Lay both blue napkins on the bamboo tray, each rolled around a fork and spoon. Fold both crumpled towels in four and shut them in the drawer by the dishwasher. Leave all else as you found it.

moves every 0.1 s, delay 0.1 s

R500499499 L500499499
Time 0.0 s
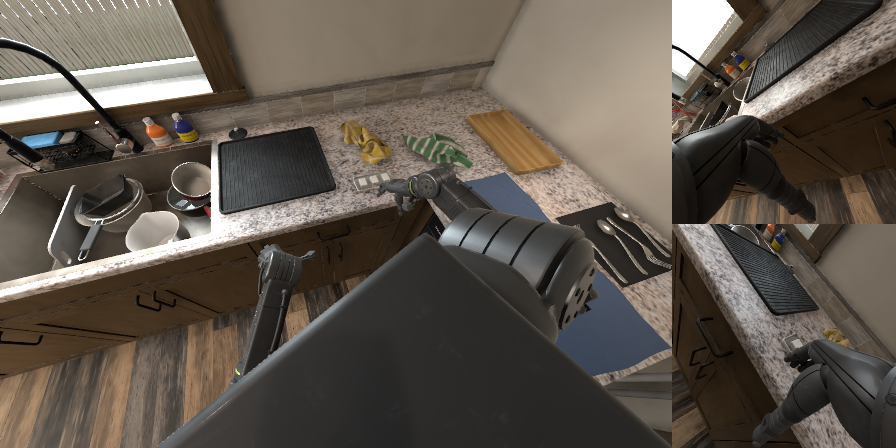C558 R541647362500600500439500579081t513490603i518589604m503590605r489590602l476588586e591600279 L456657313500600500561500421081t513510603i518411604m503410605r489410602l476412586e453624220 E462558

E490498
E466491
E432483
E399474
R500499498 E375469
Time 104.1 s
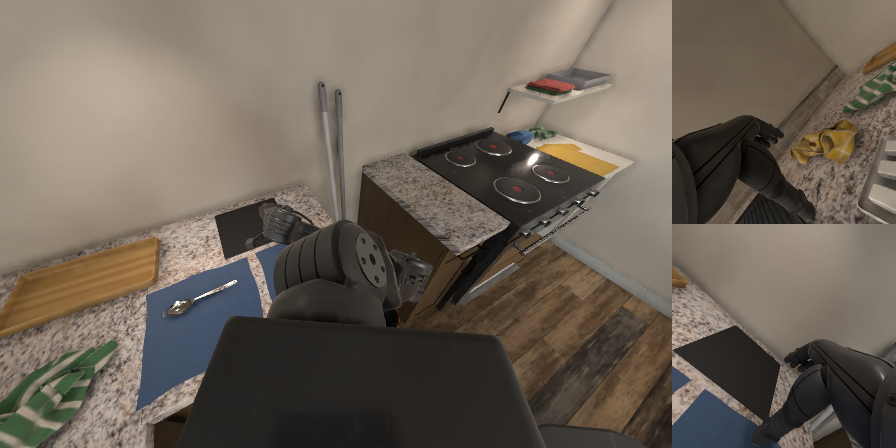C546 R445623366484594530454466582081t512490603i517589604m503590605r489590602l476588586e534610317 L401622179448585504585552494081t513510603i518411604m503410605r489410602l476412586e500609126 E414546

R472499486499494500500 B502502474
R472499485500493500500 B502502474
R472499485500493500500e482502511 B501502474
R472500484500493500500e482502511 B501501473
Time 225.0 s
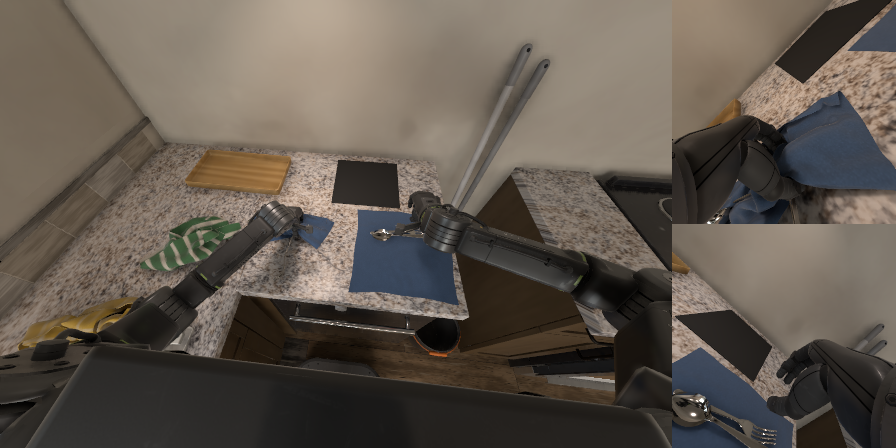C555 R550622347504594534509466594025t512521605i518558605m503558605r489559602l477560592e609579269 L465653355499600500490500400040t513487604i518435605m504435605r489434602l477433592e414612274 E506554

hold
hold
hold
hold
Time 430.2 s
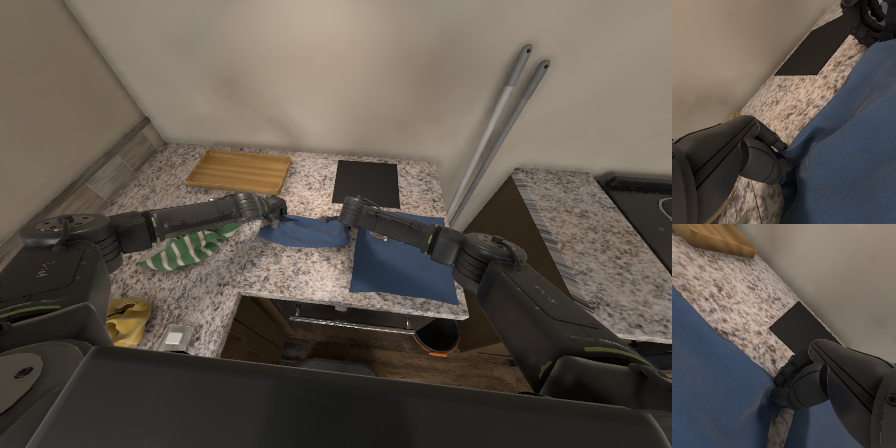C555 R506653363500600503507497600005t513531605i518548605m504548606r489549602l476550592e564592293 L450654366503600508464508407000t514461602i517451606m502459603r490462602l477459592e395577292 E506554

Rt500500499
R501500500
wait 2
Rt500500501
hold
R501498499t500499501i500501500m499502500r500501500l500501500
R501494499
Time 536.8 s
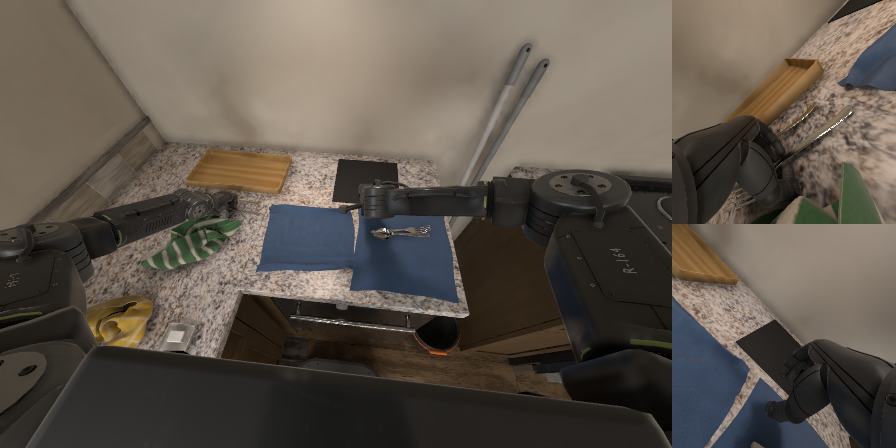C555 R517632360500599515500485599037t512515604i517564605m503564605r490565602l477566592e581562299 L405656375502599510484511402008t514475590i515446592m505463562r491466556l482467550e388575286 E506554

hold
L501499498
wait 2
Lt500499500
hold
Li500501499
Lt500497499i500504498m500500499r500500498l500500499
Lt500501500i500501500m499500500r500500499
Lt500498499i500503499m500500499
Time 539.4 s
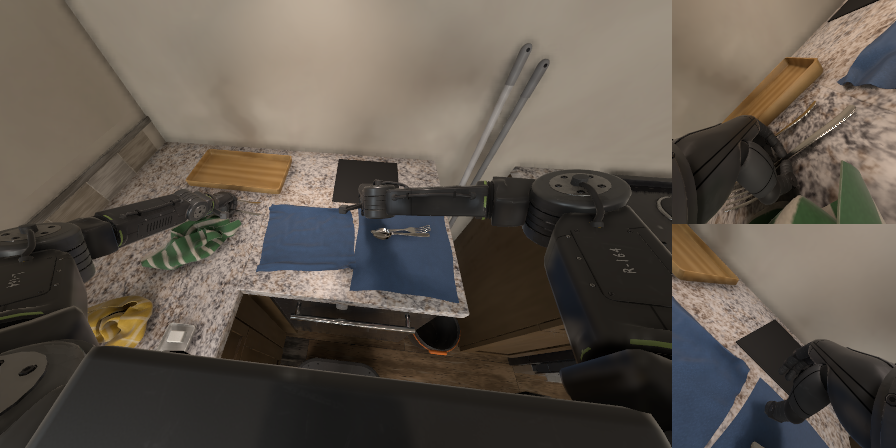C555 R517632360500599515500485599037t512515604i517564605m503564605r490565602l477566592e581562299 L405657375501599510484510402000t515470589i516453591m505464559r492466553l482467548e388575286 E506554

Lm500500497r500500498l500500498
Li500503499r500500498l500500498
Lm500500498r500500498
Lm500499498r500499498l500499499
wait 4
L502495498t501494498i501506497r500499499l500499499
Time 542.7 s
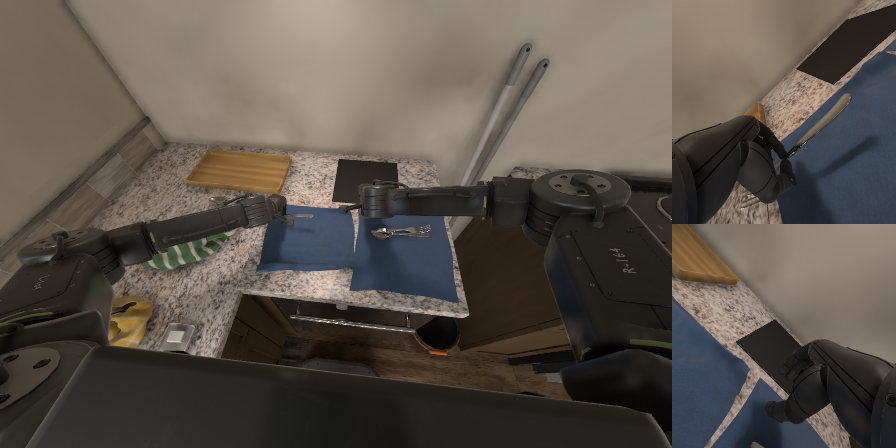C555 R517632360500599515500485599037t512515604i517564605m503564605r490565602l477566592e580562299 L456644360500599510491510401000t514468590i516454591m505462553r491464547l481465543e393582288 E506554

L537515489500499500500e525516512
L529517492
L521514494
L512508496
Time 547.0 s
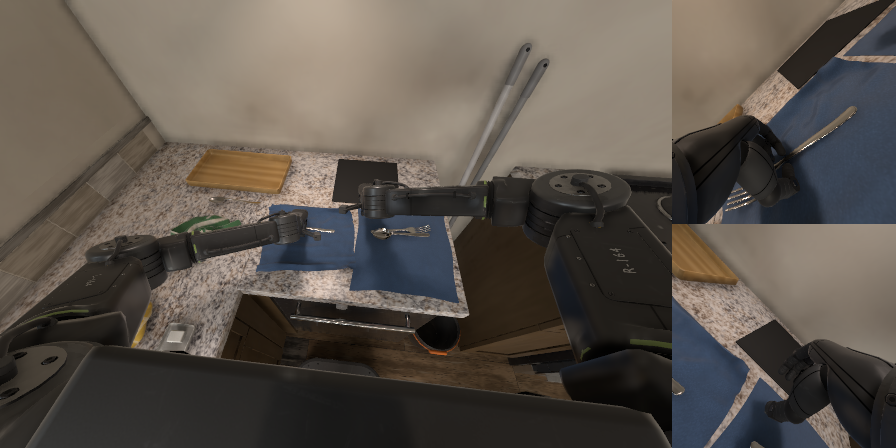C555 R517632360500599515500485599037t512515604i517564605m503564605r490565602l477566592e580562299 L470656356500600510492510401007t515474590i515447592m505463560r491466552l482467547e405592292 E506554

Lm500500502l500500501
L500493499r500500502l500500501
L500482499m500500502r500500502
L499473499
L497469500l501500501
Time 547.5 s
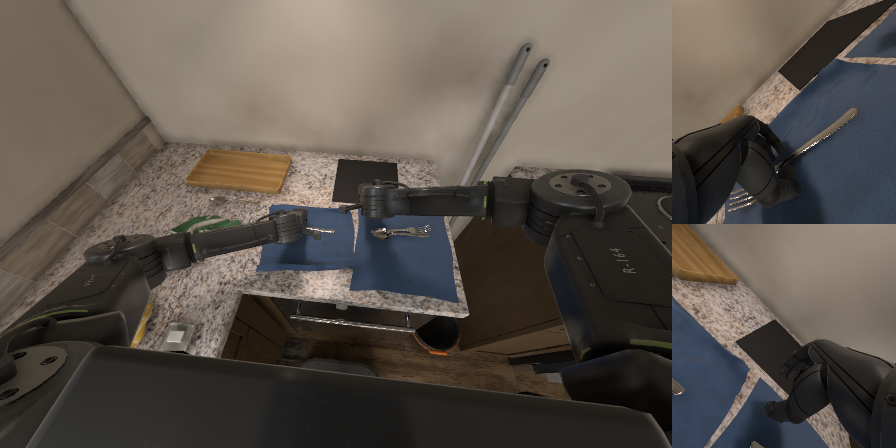C555 R517632360500599515500485599037t512515604i517564605m503564605r490565602l477566592e580562299 L470654356500599510492510401009t515476590i515445592m505463562r492466554l481467549e404591292 E506554

L489473504501500499500
L478479509501501499500e484483498
L466485514502502499500l500501500e479481494
L455488518503503500500e476480491
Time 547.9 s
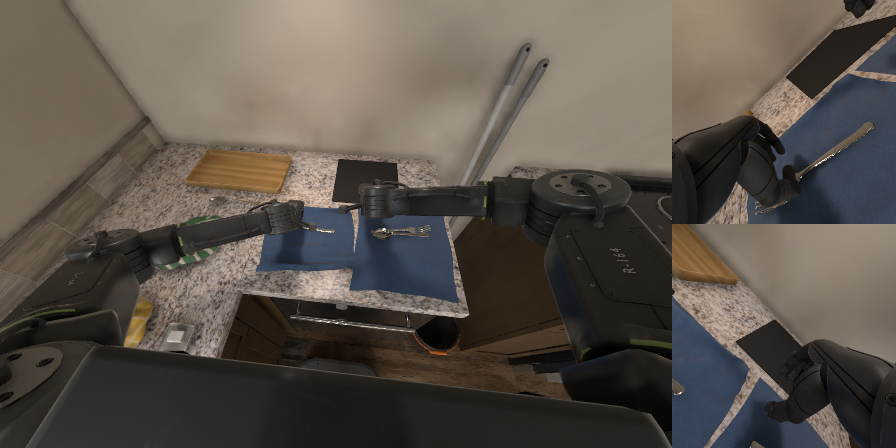C555 R517632360500599515500485599037t512515604i517564605m503564605r490565602l477566592e580562300 L467645357501599511492511401009t515476590i515445592m505463562r492466555l482467550e400587292 E506554

L447491522504503500500e474481487
L441492524505503500500e475481486
L438494525505503499500
L437495525504503499500
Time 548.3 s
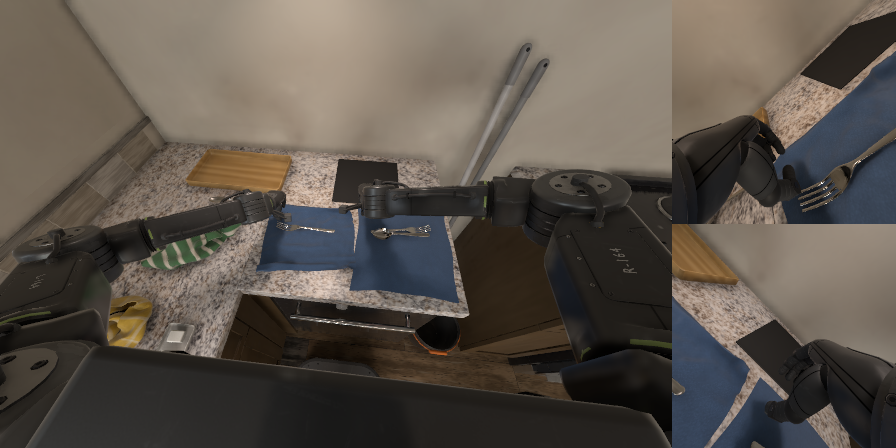C555 R517632360500599515500485599037t512515604i517564605m503564605r490565602l477566592e581562299 L451642365502599514489515402009t515476590i515445592m505463562r492466555l482468550e392580288 E506554

L439496525504503499500
L443498523504502500500
L447500521504501500500
L450502519
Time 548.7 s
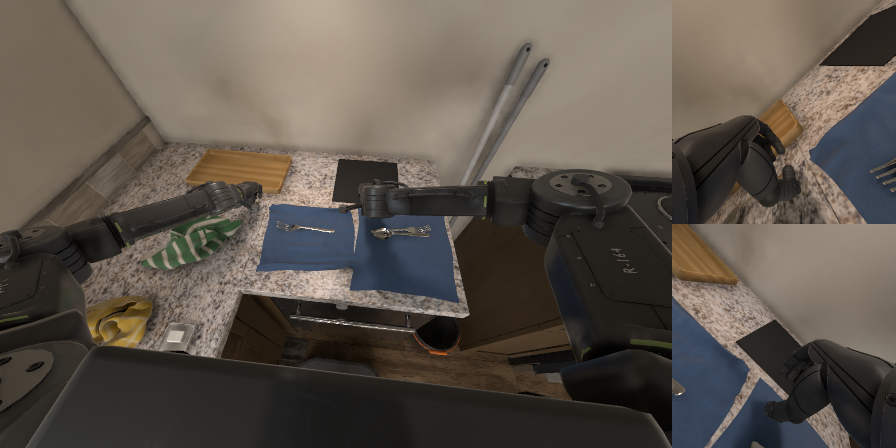C555 R517632360500599515500485599037t512515604i517564605m503564605r490565602l477566592e581562300 L430641373503598519485519403009t515476590i515445592m505463562r492466555l482468550e386575284 E506554

L451505518503500500500
L452508517e505489512
L458508515503500500500e507488514
L467506512502500500500e509488516
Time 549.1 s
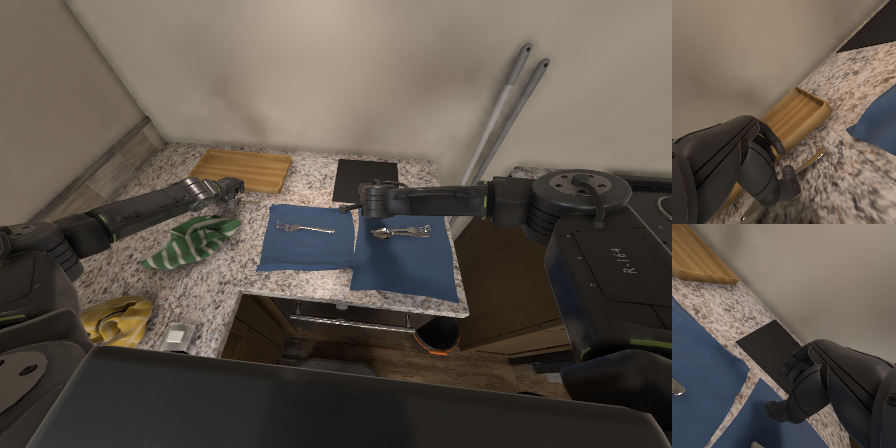C555 R517632360500599515500485599037t512515604i517564605m503564605r490565602l477566592e581562299 L414643380504598521485522404009t515476590i515445592m505463562r492466555l482468550e386572285 E506554

L477505509
L485505506501501499500e515481523
L484504506501500500500e521474529
L481502506502499501500e524473531
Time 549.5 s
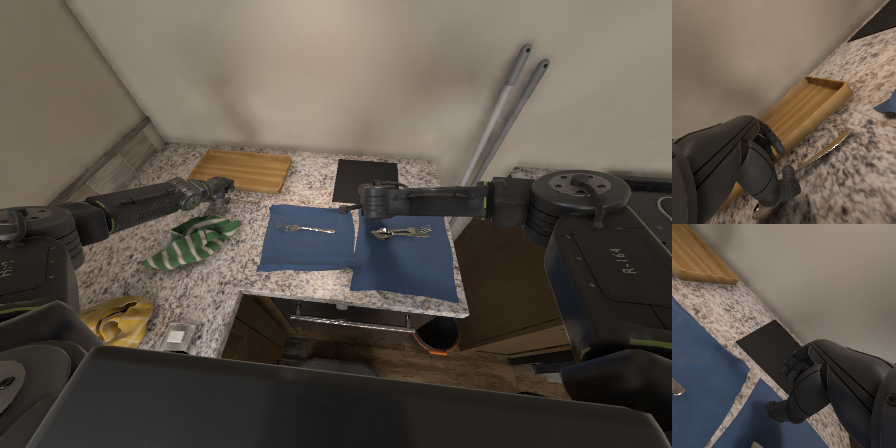C555 R517632360500599515500485599037t512515604i517564605m503564605r490565602l477566592e581562299 L404646384505597523484524404009t515476590i515445592m505463562r492466555l482468550e389568290 E506554

L482499505e520483523
L488499502e513493513
Le506500506
hold
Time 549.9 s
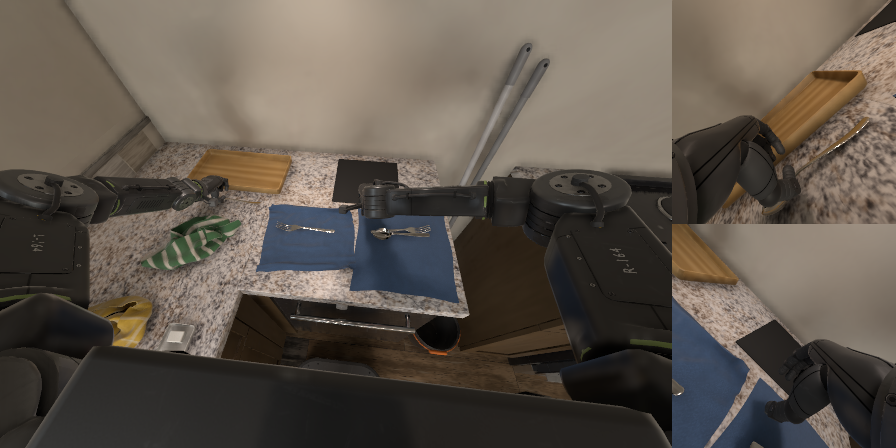C555 R517632360500599515500485599037t512515604i517564605m503564605r490565602l477566592e580562299 L398647386504597525485525404009t515476590i515445592m505463562r492466555l482468550e394561297 E506554

hold
hold
hold
hold
L503499497
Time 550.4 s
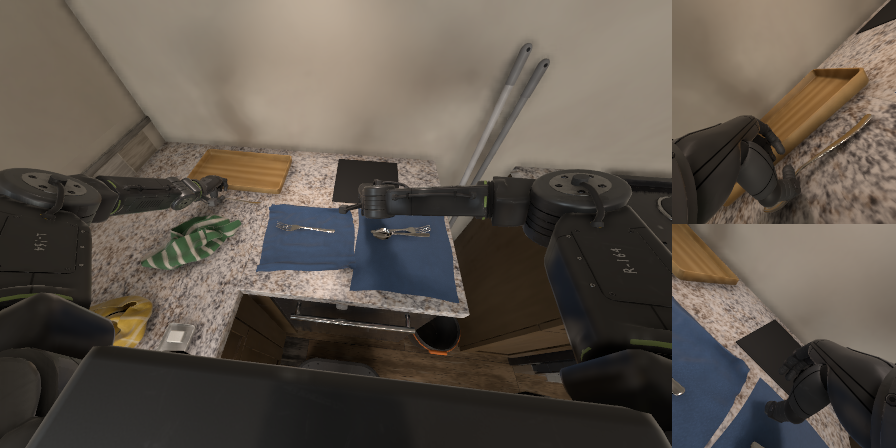C555 R517632360500599515500485599037t512515604i517564605m503564605r490565602l477566592e581562299 L398647386504597525485525404009t515476590i515445592m505463562r492466555l482468550e395561298 E506554

L504498496
hold
hold
hold
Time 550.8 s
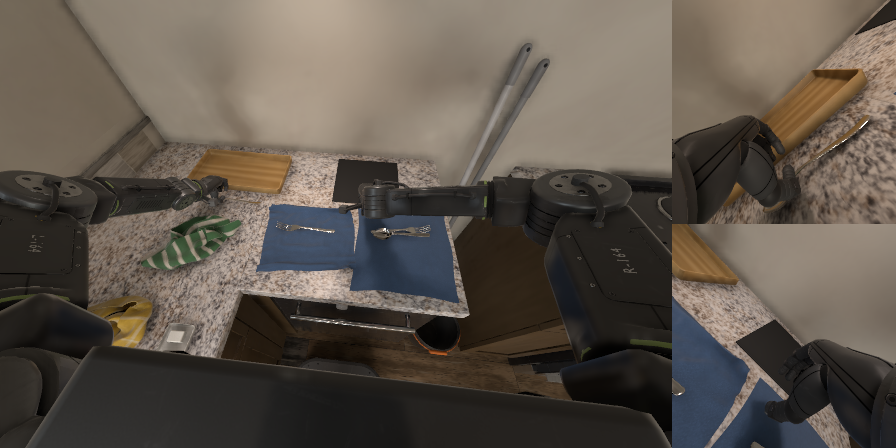C555 R517632360500599515500485599037t512515604i517564605m503564605r490565602l477566592e581562299 L398647386504597525485525404009t515476590i515445592m505463562r492466555l482468550e394561297 E506554

hold
L502501498
L502504498
L502507498e506507503
L502510498e507510503
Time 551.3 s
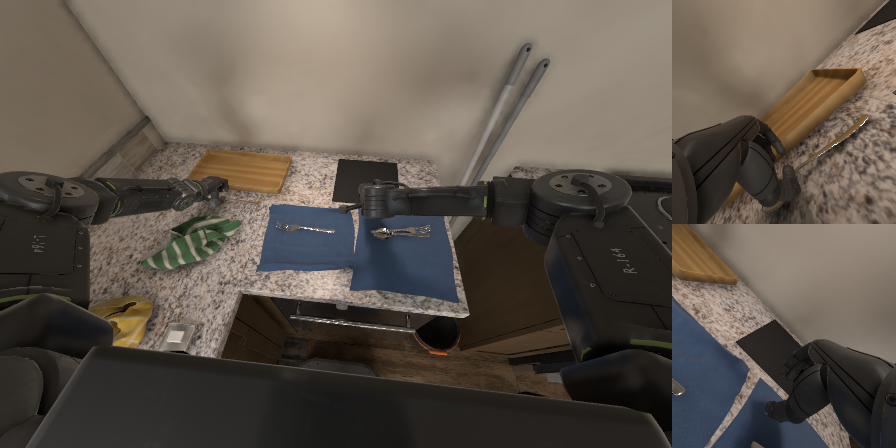C555 R517632360500599515500485599037t512515604i517564605m503564605r490565602l477566592e581562299 L399648386504597525485525404009t515476590i515445592m505463562r492466555l482468550e394562297 E506554

L502511498500500500500e507513503
L503512498e507514502
L502510498e506513502
L502509498e507511503
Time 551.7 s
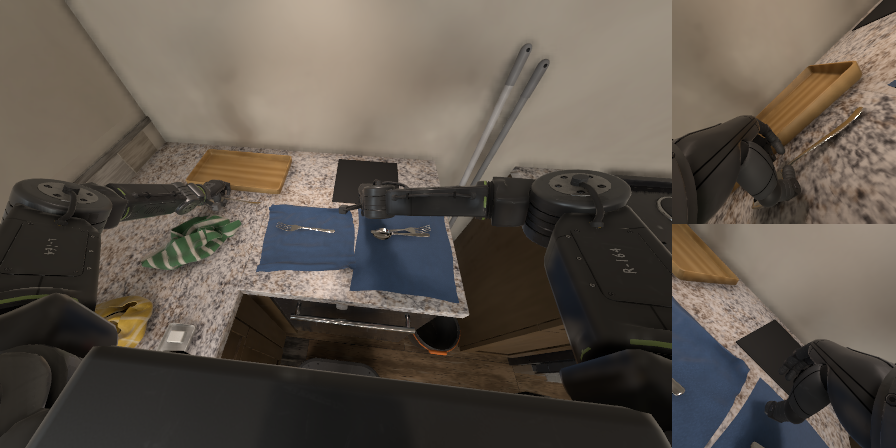C555 R517632360500599515500485599037t512515604i517564605m503564605r490565602l477566592e581562299 L399652386504597524485525404009t515476590i515445592m505463562r492466555l482468550e396565298 E506554

L502507498e506509502
L502505499e506508502
hold
hold
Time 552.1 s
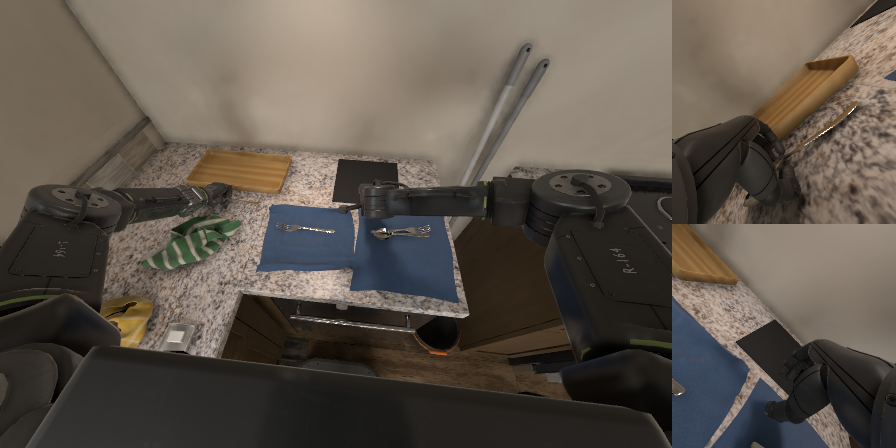C555 R517632360500599515500485599037t512515604i517564605m503564605r490565602l477566592e581562299 L399655386504597524485525404009t515476590i515445592m505463562r492466555l482468550e397568298 E506554

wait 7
Lt500499500i500502499
Lt500496499i501504498m500500498r500500498l500499499
Lt499500500i500501500m500501500r500500501l501500500
Lt500498500i500502500m500500499r500500499
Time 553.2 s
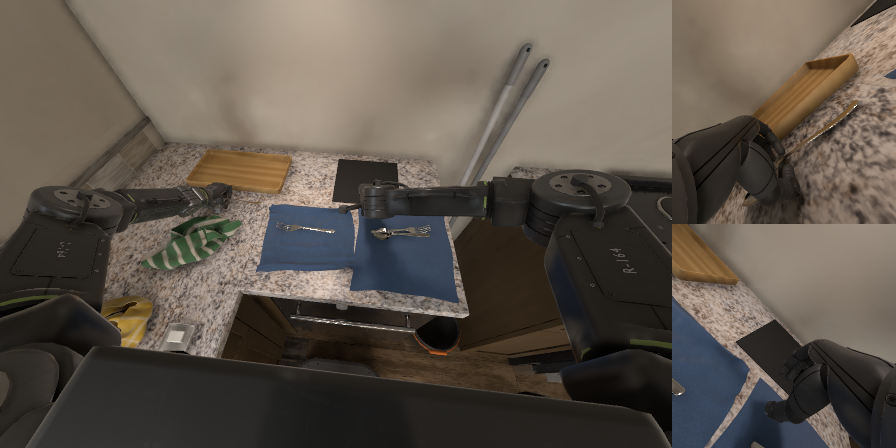C555 R517632360500599515500485599037t512515604i517564605m503564605r490565602l477566592e581562299 L399655386504597524485525404006t515474590i515448590m505463562r492466554l482467549e397569298 E506554

Lt500500501i500500501m500500501r500500501l500500501
Li500501500
Lt500497499i500503499m500500499r500500499l500499499
Lt500500499i500501500m500500501r500500501l501500500
Lt500497499i500503499m500500499r500500499l500500499
Lt500501501i500499501m500500501r500500501l500500501
Lt500498500i500502500m500500499r500500499l500500499
Lt500500501i500500501m500500501r500500501l500500501
Lt500499500i500501500
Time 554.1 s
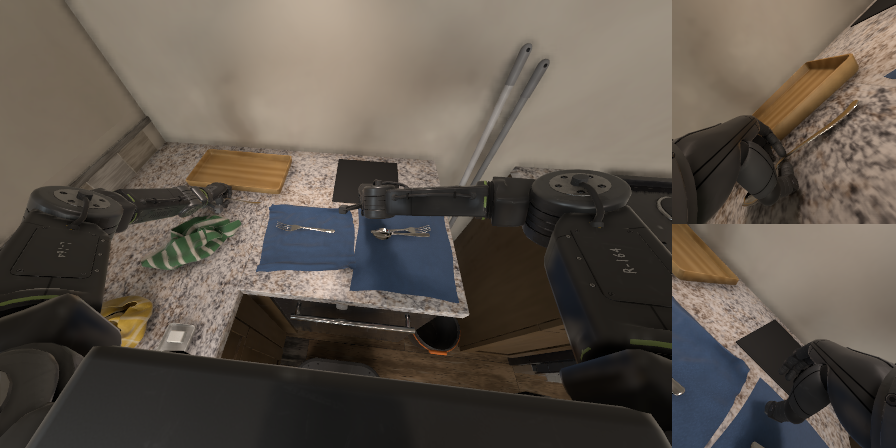C555 R517632360500599515500485599037t512515604i517564605m503564605r490565602l477566592e581562299 L399655386504597524485525404002t515472590i515450591m505464561r492466555l482467549e397569298 E506554

Lt500497499i500503499m500500499r500500499l500500499
Lt499500500i500501500m500500501r500499500l501500500
Lt500498499i500502499m500500499r500500499l501500499
Lt500499501i500500501m500500501r500500501l500500501
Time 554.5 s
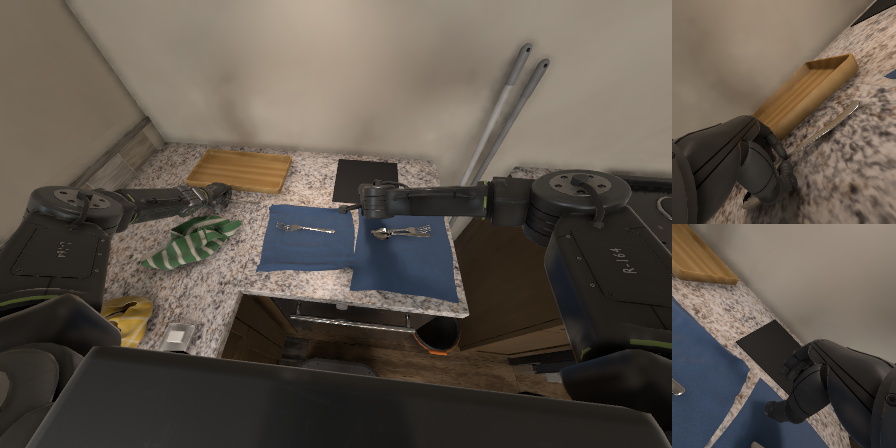C555 R517632360500599515500485599037t512515604i517564605m503564605r490565602l477566592e581562299 L399655386504597524485525404000t514470590i515452591m505464562r492466555l482467549e397569298 E506554

Lt500499500i500501500
Lt501497499i501503499m500500498r500500498l500500498
Lt500496500i500504500m500499500r500500501l501500500
Lt500501500i500499500
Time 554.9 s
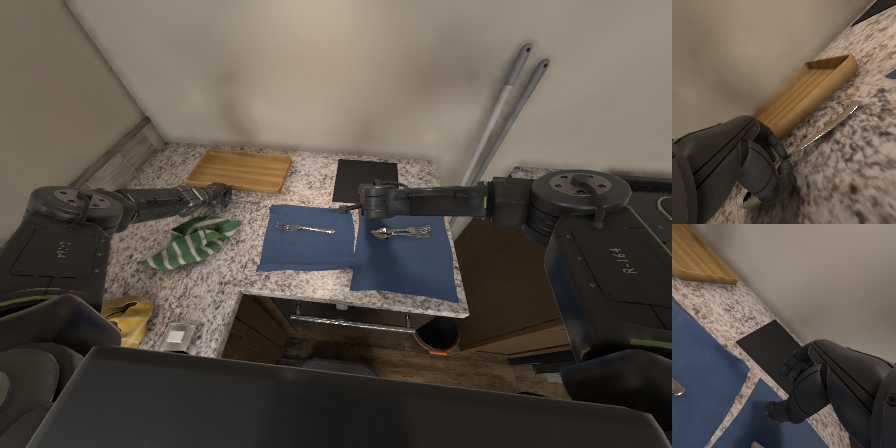C555 R517632360500599515500485599037t512515604i517564605m503564605r490565602l477566592e581562299 L399655386504597524485525404000t515469590i516453591m506464561r492466554l482467549e397569298 E506554

Lt500499499i500501499m500500501r500500501l500500501
Lt501497498i501503497m500500498r500500497l500500498
Li501504498r500500497
Lt500497499m500500497
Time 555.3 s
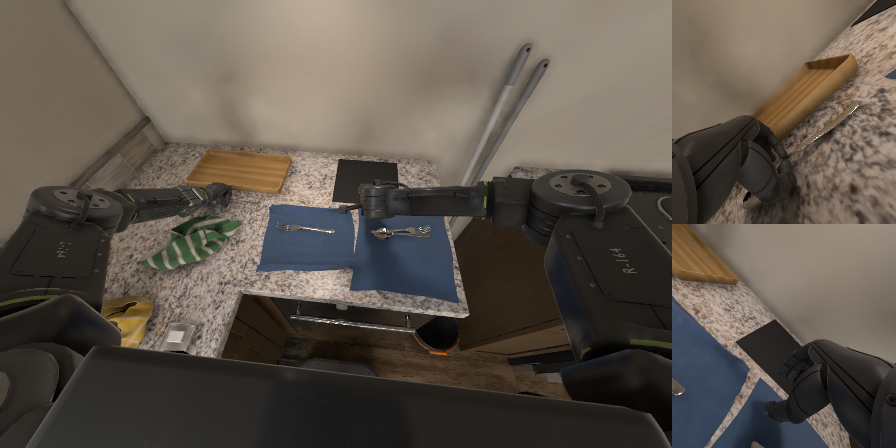C555 R517632360500599515500485599037t512515604i517564605m503564605r490565602l477566592e581562299 L399655386504597524485525404000t515468589i516453590m506463561r492466554l482467549e397569298 E506554

Lm500500497r500500498l500500498
Lr500500498
Lm500500497r500500498l500500498
Lr500500498l500499498
hold
Lm500499498r500499498
hold
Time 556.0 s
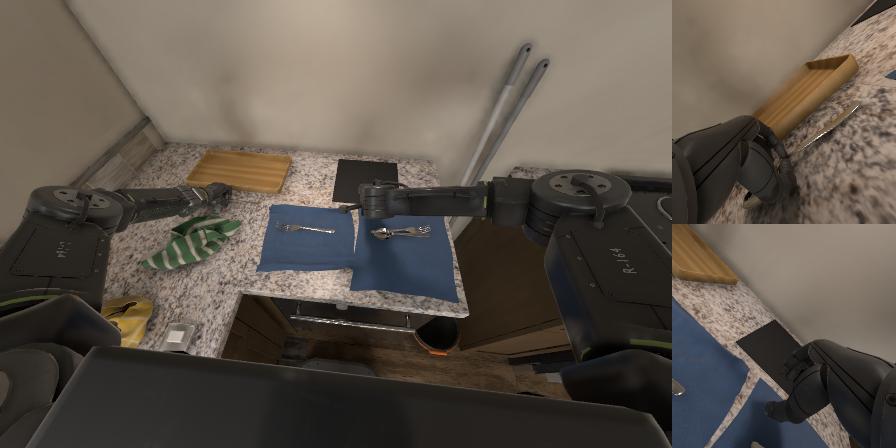C555 R517632360500599515500485599037t512515604i517564605m503564605r490565602l477566592e581562299 L399655386504597524485525404000t515468589i516453590m506463555r492466549l482466545e397569298 E506554

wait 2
L501495497r499499499
L501491497m500501501r500499500
L501488497i500503500
L502487498t501497499
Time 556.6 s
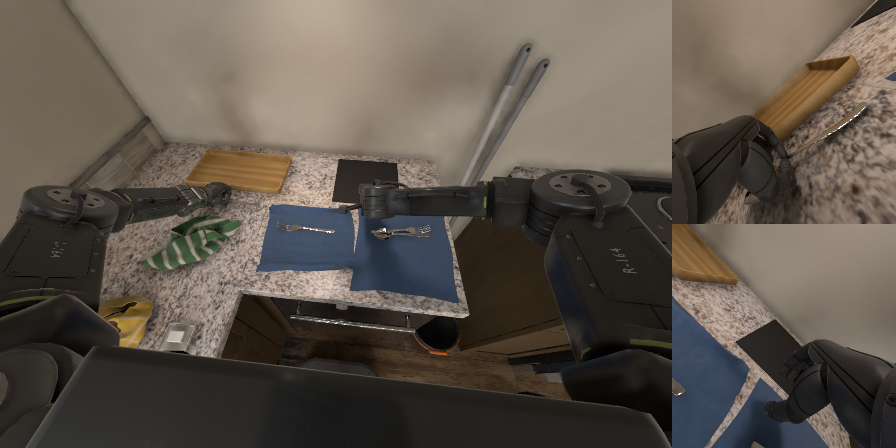C555 R517632360500599515500485599037t512515604i517564605m503564605r490565602l477566592e581562299 L399653386504597524485525404000t515468589i516454591m506463554r492465549l482466545e397568297 E506554

Li500503499m500500501
L502494498t501497499
Li501504498
Lt500497499
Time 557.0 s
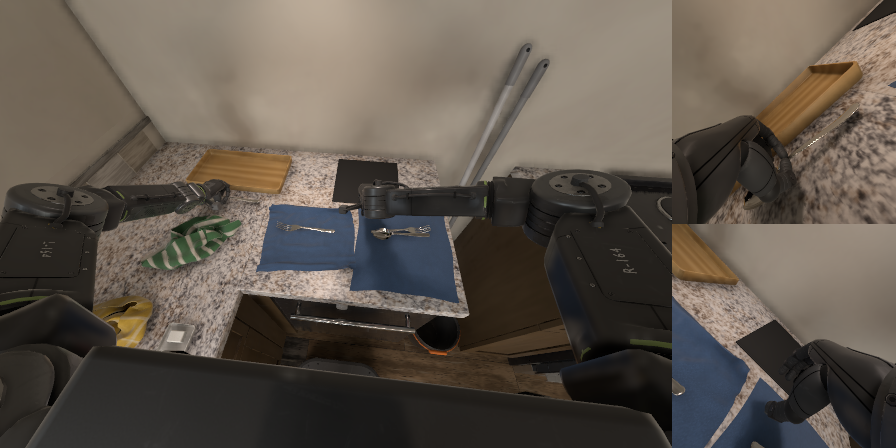C555 R517632360500599515500485599037t512515604i517564605m503564605r490565602l477566592e581562299 L399651386504597524485525404000t515467589i516454592m506463555r492465549l482466545e395566297 E506554

hold
hold
L505491495
L509484491
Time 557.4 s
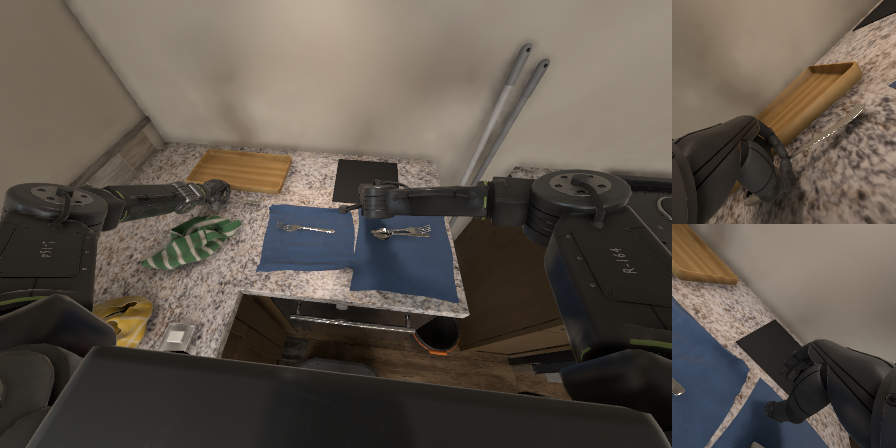C555 R517632360500599515500485599037t512515604i517564605m503564605r490565602l477566592e581562299 L399651386504597524485525404000t515467590i516454592m506463556r492465549l482466545e395566296 E506554

L516476486
L521473483e474506469
L525477481e479509471
L529485482e488509481
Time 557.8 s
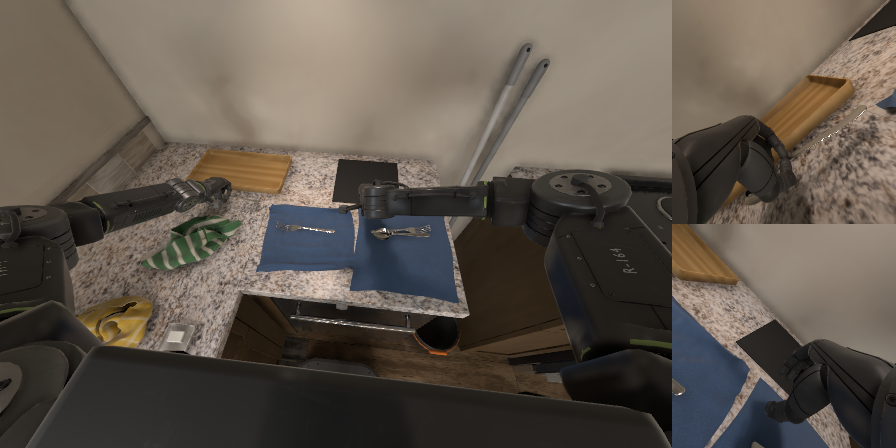C555 R517632360500599515500485599037t512515604i517564605m503564605r490565602l477566592e581562299 L404644382504597524485524404000t515467590i516454592m506463556r492465549l482466545e388568288 E506554

L533494481e493514485
L536497481
L539498480
L541498480
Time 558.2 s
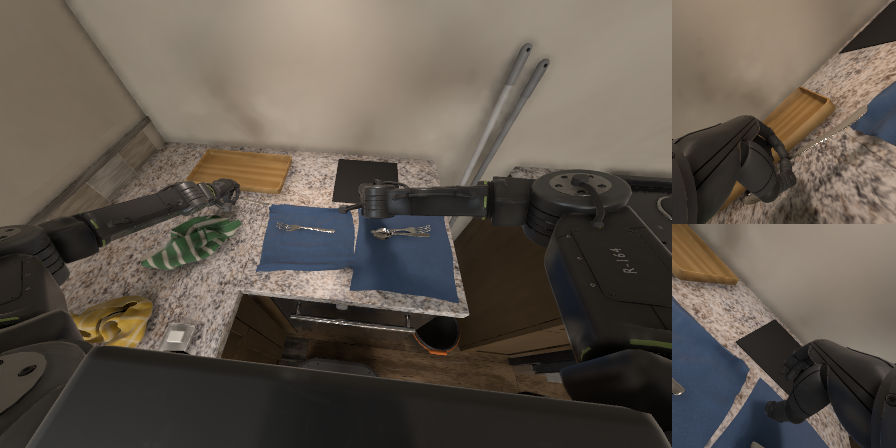C555 R517632360500599514500486599037t512515604i517564605m503564605r490565602l477566592e581562299 L414642377504597524485525404000t515467590i516454592m506463556r492465549l482466545e383571282 E506554

L543498480
L545499480
L546499480
L546499480
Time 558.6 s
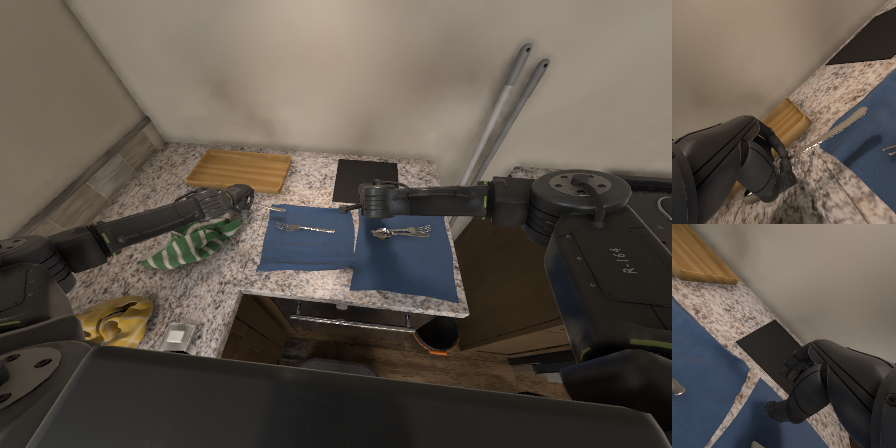C555 R517632361500599515500485599037t512515604i517564605m503564605r490565602l477566592e581562300 L428641370504597524485525404000t515467590i516454592m506463556r492465549l482466545e384575280 E506554

L546499481
L545499481i501505497e511512508
L545499482e513512510
L543500483e514512510
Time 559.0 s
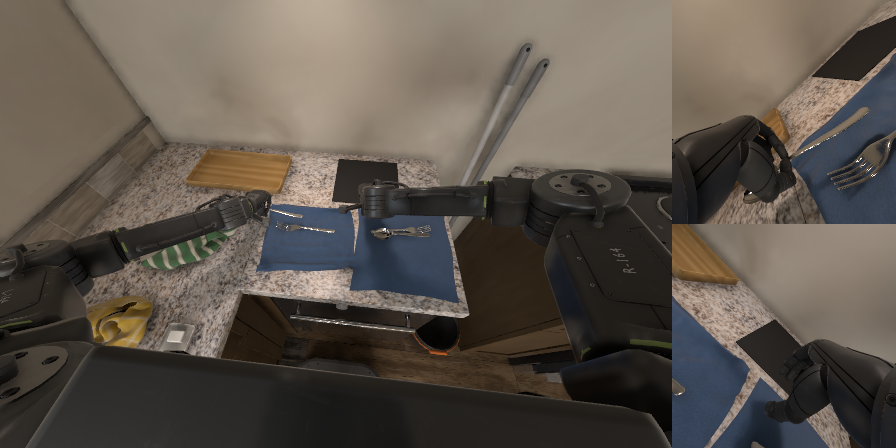C555 R517632360500599515500485599037t512515604i517564605m503564605r490565602l477566592e581562300 L443641364504597524485525404000t515467590i516454592m506463556r492465549l482466545e386579281 E506554

L542502484e516515510
L540506485e518517509
L536511486e519518509
L531515488
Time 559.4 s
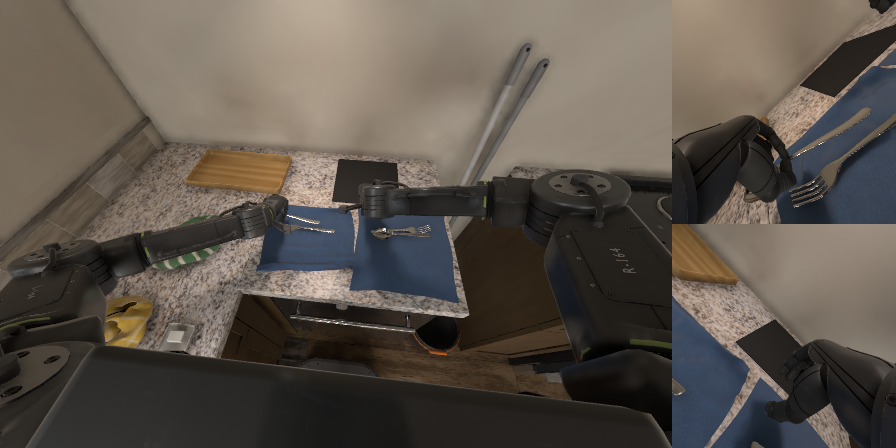C555 R517632360500599515500485599037t512515604i517564605m503564605r490565602l477566592e580562300 L457643359504597524485525404000t515467590i517454592m506463556r492465549l482466545e391584284 E506554

L524515490
L518512493
L510507496
hold
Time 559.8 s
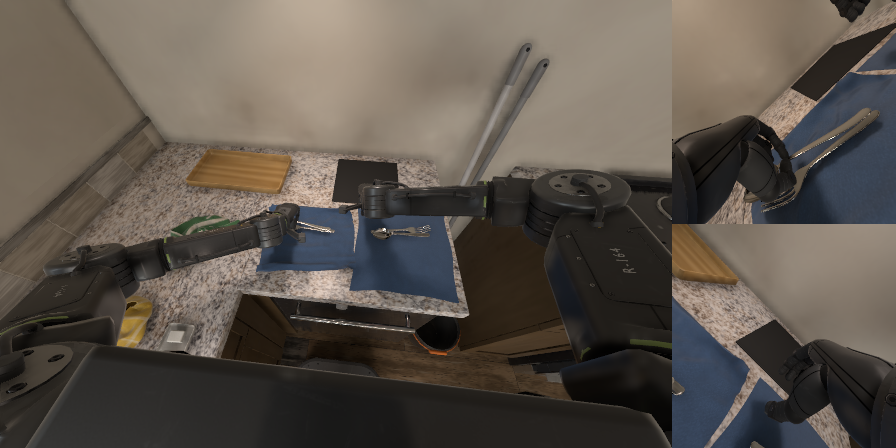C555 R517632360500599515500485599037t512515604i517564605m503564605r490565602l477566592e580562299 L464648357504597524485524404000t515467590i517454592m506463556r492465549l482466545e396589285 E506554

hold
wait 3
L500499500
hold
L500500500
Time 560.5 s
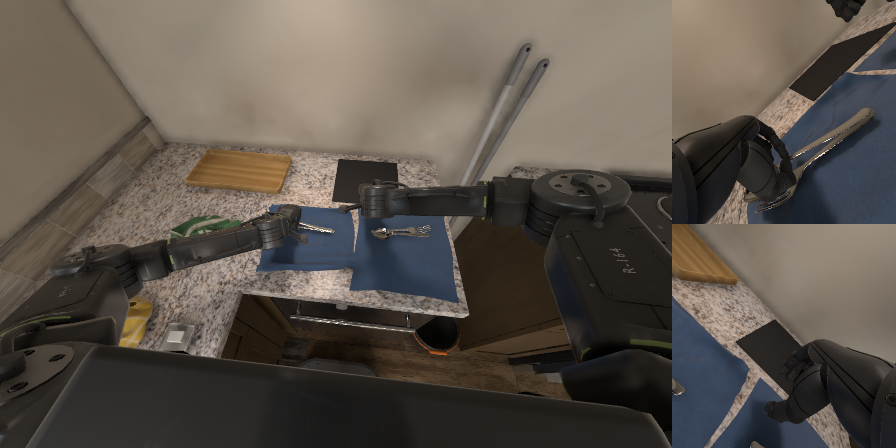C555 R517632360500599515500485599037t512515604i517564605m503564605r490565602l477566592e580562299 L465648357504597524485524404000t515467590i517454592m506463556r492465549l482466545e397590286 E506554

hold
Lt501497499i500505496
L500499499
hold
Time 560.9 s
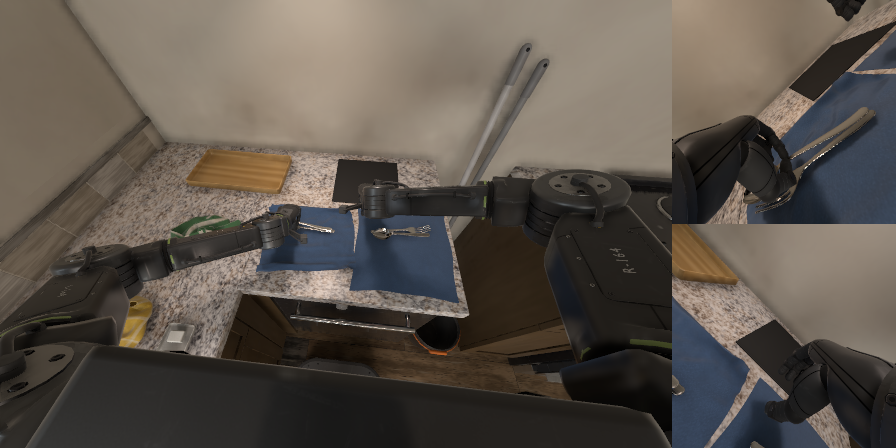C555 R517632360500599515500485599037t512515604i517564605m503564605r490565602l477566592e580562299 L465648357504597524485524404000t515468590i516454592m506463556r492465549l482466545e397590286 E506554

hold
L500500499
L501501498
L501503498t500495498i501506497m500500499
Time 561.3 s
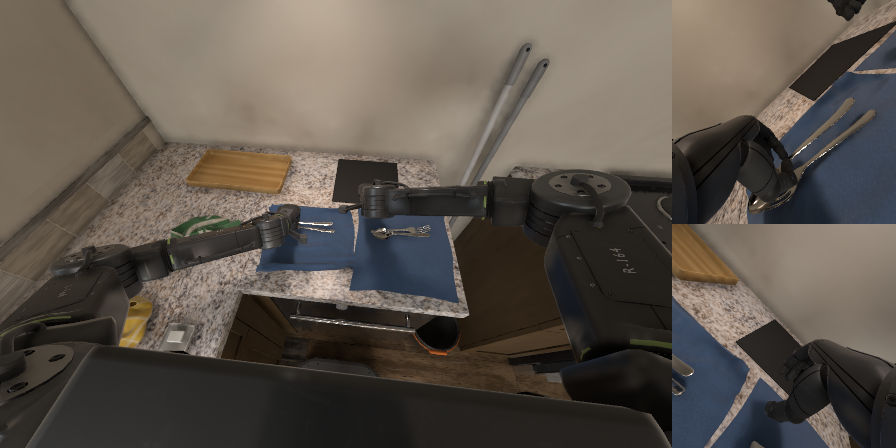C555 R517632360500599515500485599037t512515604i517564605m503564605r490565602l477566592e580562299 L465649357504597524485524404000t516468591i516455591m506463556r492465549l482466545e397590286 E506554

L501504498t500494498m500499498r499499499l500499499
L501505498
L501505498
L502505498
